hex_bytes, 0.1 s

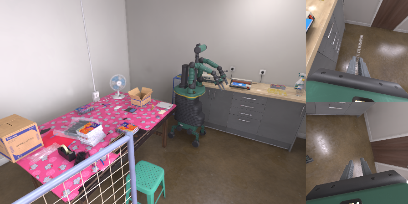R 964 796 2164, 50 79 -35, 65 -61 -45, 26. L 1130 798 2432, 46 82 -34, -60 1 -80, 11. Base. Camera 1865, 0 41 91, 100 0 0

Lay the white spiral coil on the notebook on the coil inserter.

800800800800800800C2F800800800800800800EBD8E27EB816
